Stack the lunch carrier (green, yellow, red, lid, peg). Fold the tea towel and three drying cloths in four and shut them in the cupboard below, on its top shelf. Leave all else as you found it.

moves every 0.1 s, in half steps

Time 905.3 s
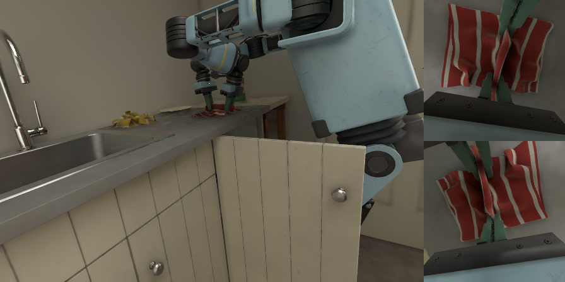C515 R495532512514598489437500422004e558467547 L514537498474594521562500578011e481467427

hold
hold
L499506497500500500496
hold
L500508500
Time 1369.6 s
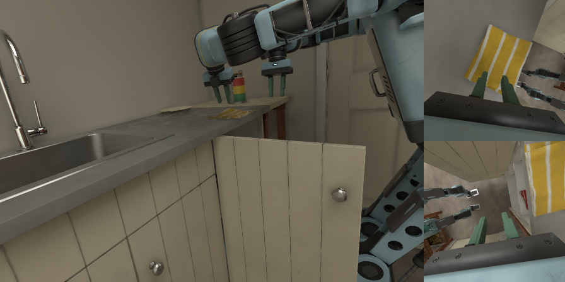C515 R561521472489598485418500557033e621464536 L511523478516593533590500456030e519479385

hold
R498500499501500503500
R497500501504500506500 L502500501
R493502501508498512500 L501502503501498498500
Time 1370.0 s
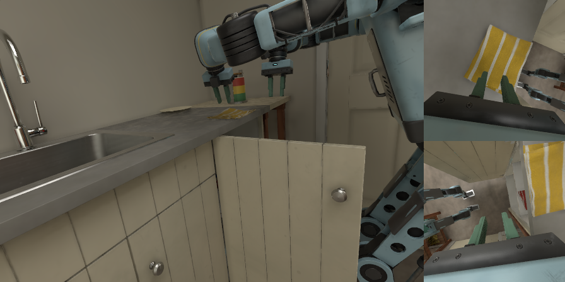C515 R561521472487598486418498557033e621464536 L511523479516593533590500456030e519479385

R488504502513498521500 L502504505503496499500
R486506503516498524500 L502504505503496499500
R485506504517498527500 L503502503503496499500
R485504504519498528500 L504502506503494499500
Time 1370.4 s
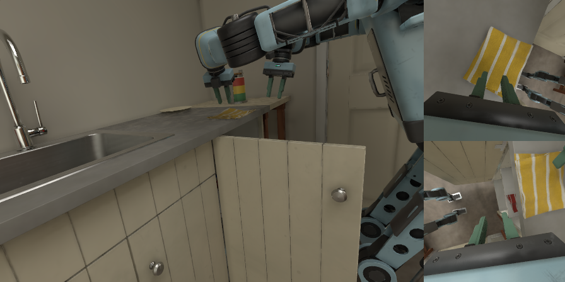C515 R558522473470595496419477554033e621464536 L512524480516592535591500459030e519480385

R485504504519500528500 L504504506503494499500
R483504504518498529500 L504504506503496499500
R486504503518498529503 L502504505503496499500
R486502503519498528500e490506493 L504504506503496499500
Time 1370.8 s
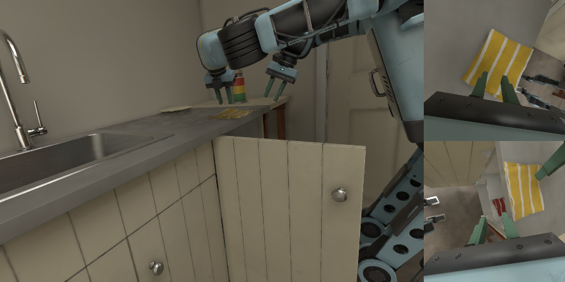C515 R554523474450586508426453549033e620466535 L512525481515591538593500462030e519481385

R484502502519498528500e486508492 L504504506503494499500
R482502501518498529500e488516493 L504504506
R484504502518498529500e487522490 L502504505503496499500
R482506501519498528500 L504504506503494499500
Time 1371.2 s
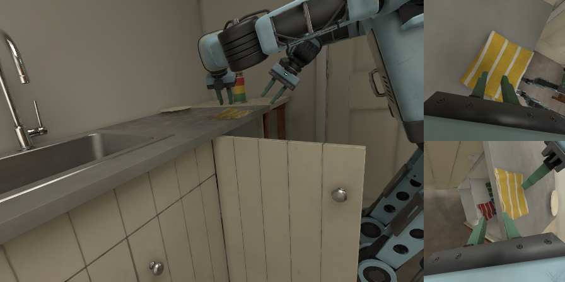C515 R551524474435574517437434541036e617469533 L513526482515591539594500465030e520482385

R480512500519498528500 L504508506
R477514497518498529503 L506506507502496501500
R477514497518498529500 L506506507503494499500
R479514498519498528500 L506508507503494499500
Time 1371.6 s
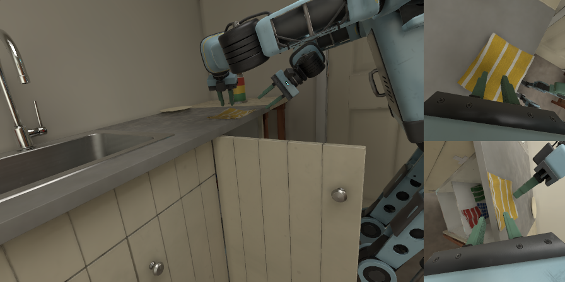C515 R546527474419553526454416529039e613476530 L514527484513590542595500469030e520484385

R480514496519498528500e478528475 L506508507503496499500
R478514495518498529500 L506508507503496499500
R478514495518498529500 L504508506503496499500
R480512496518500529503 L506508507502496501500
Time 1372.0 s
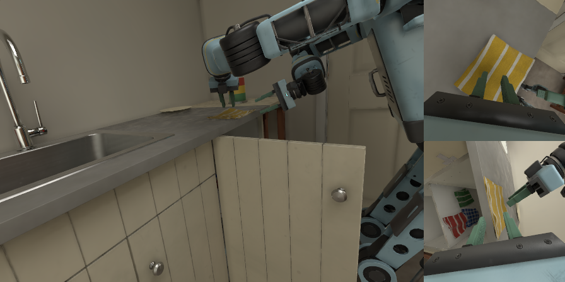C515 R542530473410530531474405516039e609483525 L516529485513589544596500472030e520485385

R481512494519498528500 L506508507502496501500
R481512494518498525500 L506510507503496499500
R480510496514498523500e502540481 L504512506503496499500
R480508500508498517500e510538491 L502516505
